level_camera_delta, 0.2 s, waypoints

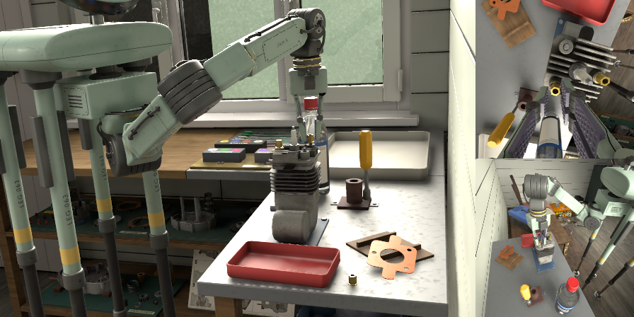R 146 301 1307, 0 100 0, -100 0 7, 20. Base. Camera 536, -2 26 97, 100 8 0

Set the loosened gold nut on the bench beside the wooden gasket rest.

R502500499500558500500 B500500500
